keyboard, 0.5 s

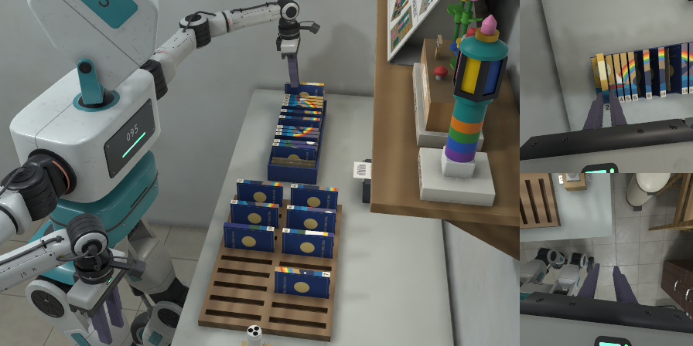R -310 1010 785, 0 100 0, -36 0 -93, 32. L 102 1049 1824, 11 99 -2, -16 0 -99, 14. Base. Camera 1191, -1 62 79, 100 1 0

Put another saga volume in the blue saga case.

L> d2 f25 x14
